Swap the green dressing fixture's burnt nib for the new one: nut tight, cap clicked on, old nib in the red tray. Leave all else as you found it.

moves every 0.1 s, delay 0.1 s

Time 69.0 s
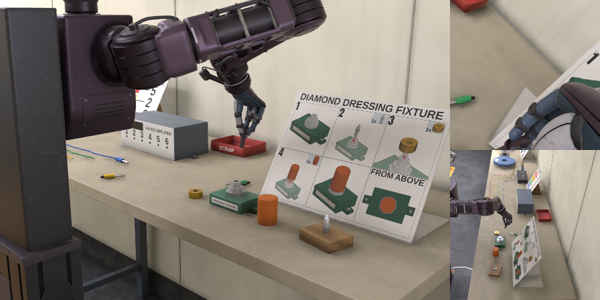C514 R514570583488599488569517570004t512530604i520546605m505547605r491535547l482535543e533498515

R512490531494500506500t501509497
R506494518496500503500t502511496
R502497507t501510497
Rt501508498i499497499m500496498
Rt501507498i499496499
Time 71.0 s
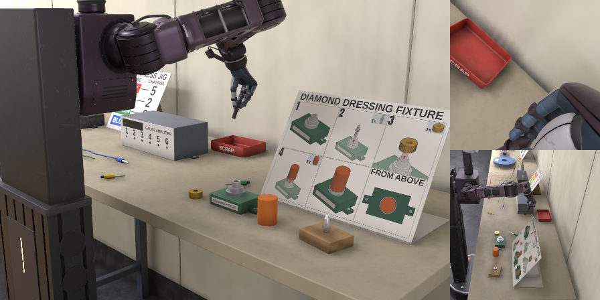C514 R508567654482597482568526569005t512529604i520546605m505547605r491536547l482535543e521499583

B535547500
B532543500
B527537500
B521529500
B516521500
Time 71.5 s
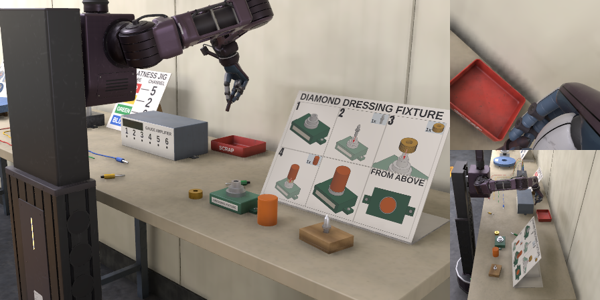C514 R504567682482597481568526569005t512529604i520546605m505547605r491536547l482535543e517499610

B510513500
hold
hold
hold
R502507505498500502500
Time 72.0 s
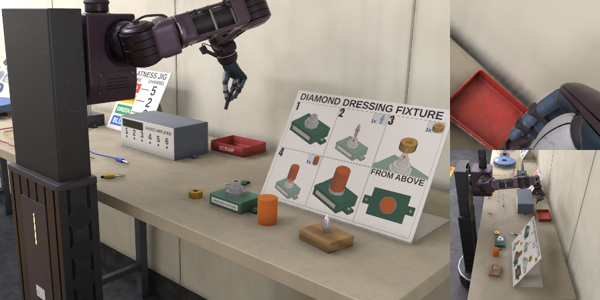C514 R504567684482597482568526569005t512529604i520546605m505547605r491536547l482535543e517498614

R505517513496500504500
R508529522493500506500
R511538526491500508500t502508498m499495498
R513545528491500509500t502510497
R512548525492500508500t502511496i499495498m499494497
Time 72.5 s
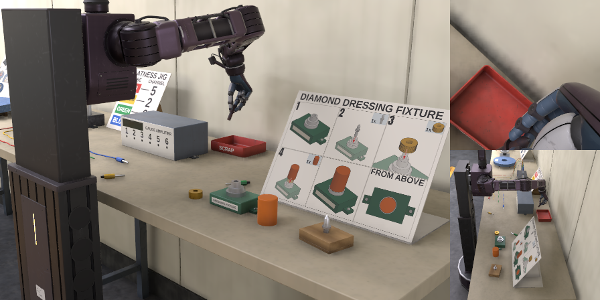C514 R509582695470591470564542564004t513529604i520546605m505546605r491536547l482535543e512513627

R508548518494500506500
R503544510497500503500i498494497
R501534504t500510497
R500524501i498494498
R500517500
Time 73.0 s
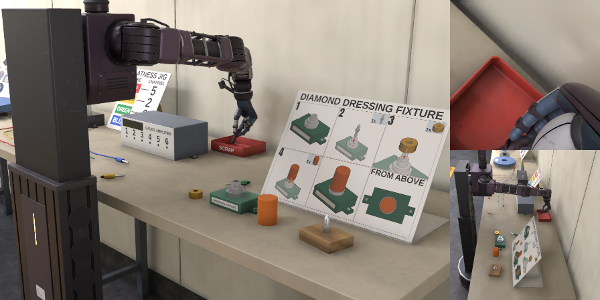C514 R511602700465587465561550562003t514530604i520546605m504546605r491536547l482535543e502530637

R499514500t499506498i499496499m501497499
R499509500
hold
Rt499507498m500496498
hold
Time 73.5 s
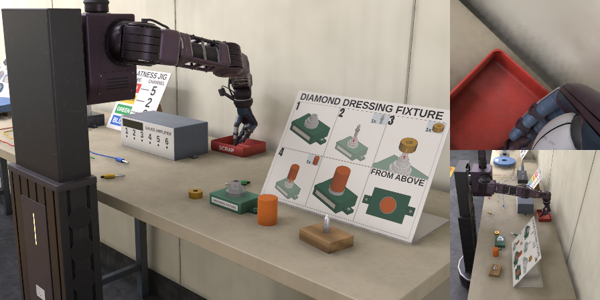C514 R511606700465587465561550562004t513530604i520546605m505547605r491536547l482535543e501533637

hold
Rt500504499i500498499m500498499
Rt501500500i500501500m501500500
Rt500498500i500502500m500502500
Rt500496500i500504500m500504500
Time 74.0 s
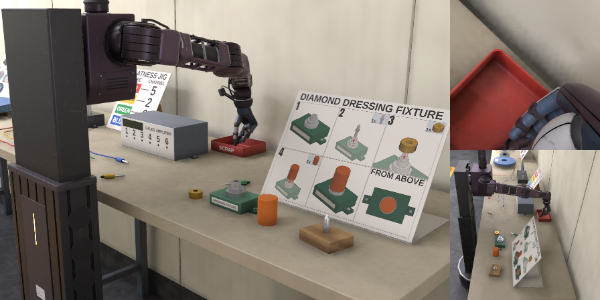C514 R511606700465587465561550562007t514528605i520548606m506548606r491536547l482535543e501533637

Rt499490500i501512500m500512500r500500501l500499501
Rt499488500i500515500m500515500r500497503l501498502
Rt500492500i499511500m500510500r500498505l500498504
Ri499504500r500499503l500499503
Rr500500502
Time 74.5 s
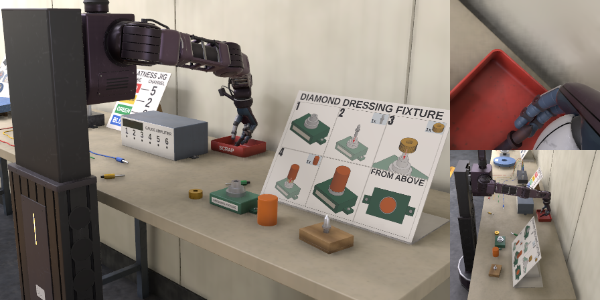C514 R511606700465587465561550562032t513517604i520562606m505562606r492534551l482533546e501533637

Rr500501503l500501503
hold
Rr500500503
Rl500500501
hold
R500498501r500500501
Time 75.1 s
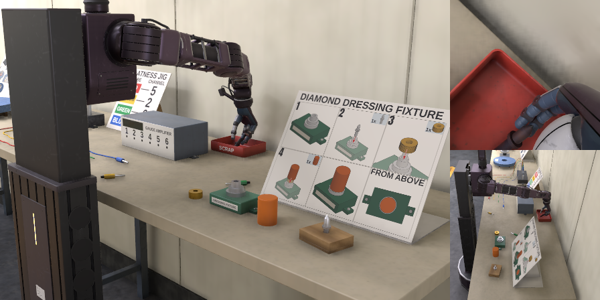C514 R511606700465587465561550562032t513517604i520562606m505562606r492534555l482534549e501533637

R502495503l501499501
R503491504
R502486504
R500476502501500499500
R497464498503500497500
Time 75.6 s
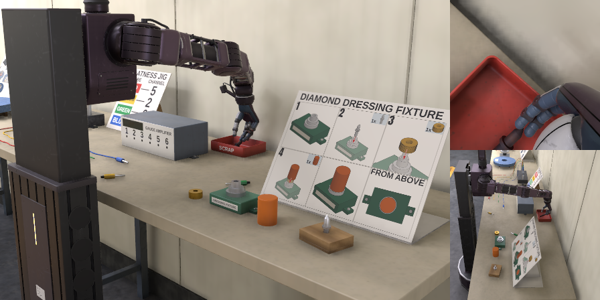C514 R513602701465587465561549562032t513517604i520562606m505562606r492534556l482533550e501530638

R493456492505500495500
R487454485507500494500
R480459476508500492500
R473468466510500490500e520454466
R468478460511500489500e515460467
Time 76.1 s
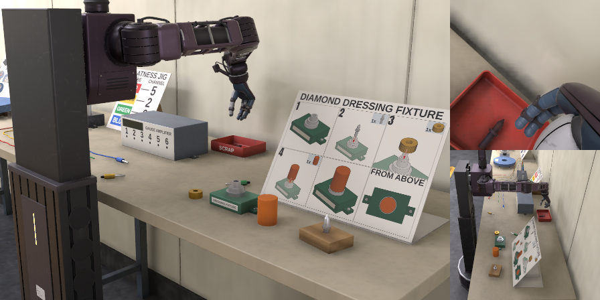C514 R507581695476594476566534567032t513517604i520562606m505562606r492534556l482533550e514508623

R466483458512500488500e510469472
R467486460511500489500
R469488462510500490500
R473489468509500491500
R481492477507500494500e498491497
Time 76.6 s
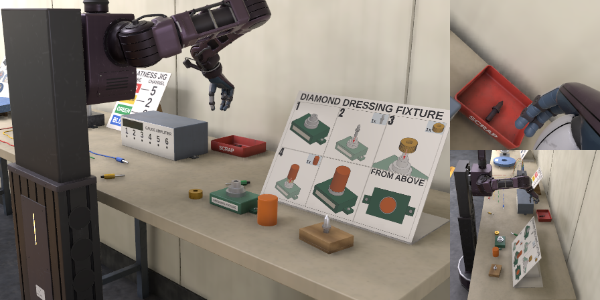C514 R492573675495600495570507571032t513517604i520562606m505562606r492534556l482533550e517497613

R488496487504500497500e496491501
R494498495
hold
R499500500
hold
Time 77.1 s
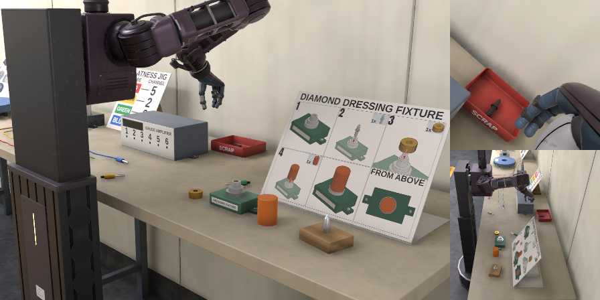C514 R488572670499600501570500571032t513517604i520562606m505562606r492534556l482533550e516495613

hold
hold
R498500501
R498500501500500499500
hold
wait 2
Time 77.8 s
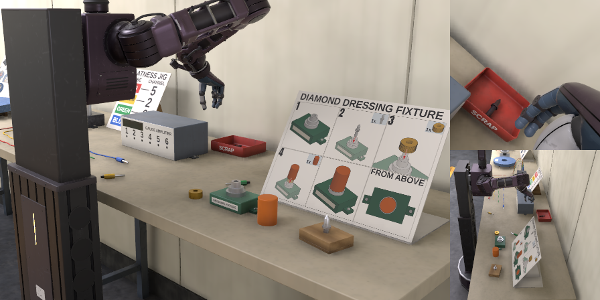C514 R488572671500600501570499571032t513517604i520562606m505562606r492534556l482533550e516495613

B497496500
B492489500
B485480500
R499499496500500500500 B479472500
R500499496 B474465499
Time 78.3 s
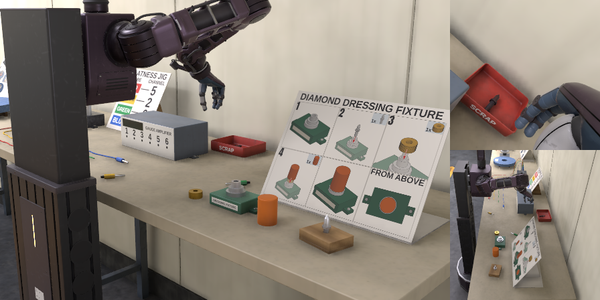C514 R489572664500600500570500571032t513517604i520562606m505562606r492534556l482533550e517495604

B469459499
B465454500
B462450500
B461448499
B459446499
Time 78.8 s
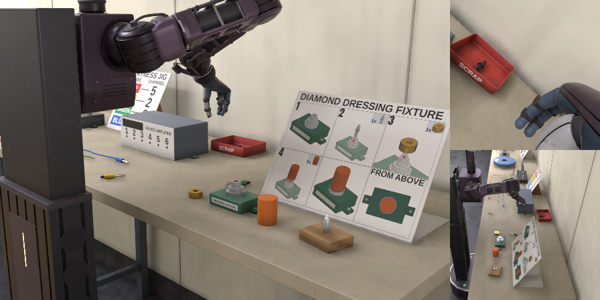C514 R494572633500600500570500571032t513517604i520562606m505562606r492534556l482533550e522495572

B460447499
B460447500
B463450500
B466454499
B470460499
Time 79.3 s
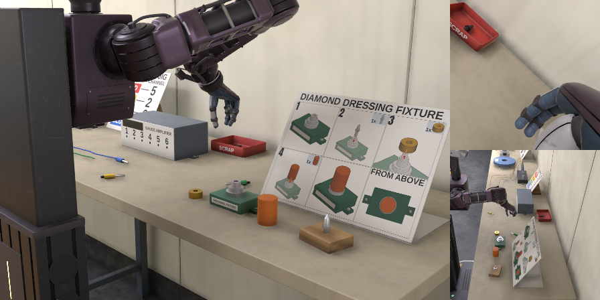C514 R499572597500600500571500571032t513517604i520562606m505562606r492534556l482533550e527495538

B474466500
B480473500
B485480500
B491489500
hold
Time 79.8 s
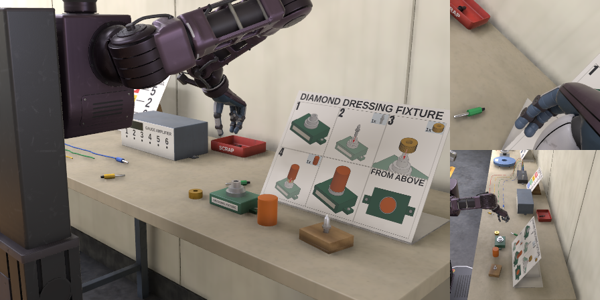C514 R502572578500600500571500571032t513517604i520562606m505562606r492534556l482533550e529495521

hold
hold
hold
hold
hold
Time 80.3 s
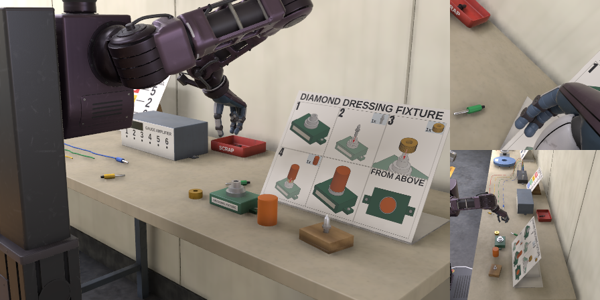C514 R502572578500600500571500571032t513517604i520562606m505562606r492534556l482533550e529495521

hold
hold
R504501493500502500500
R510502484500504500500
R518503473500507500500
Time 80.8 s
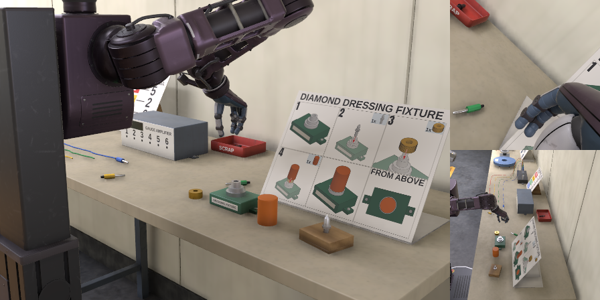C514 R503572576500600500572500570032t513517604i520562606m505562606r492534556l482533550e530495518

R524505464500509500500
R528506458500510500500
R529506456500511500500e512505453
R529506456499512500500
R529506456499512499500
